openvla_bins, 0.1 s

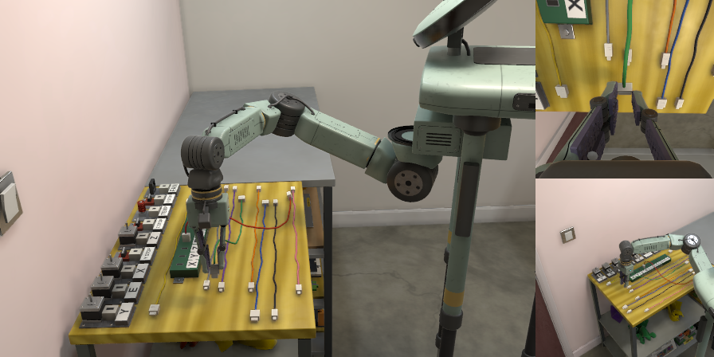R -118 179 1184, 5 94 33, 100 -5 -2, 19. Base. Camera 754, -5 -91 -42

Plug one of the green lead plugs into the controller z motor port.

119 121 138 148 127 127 0 128 128 128
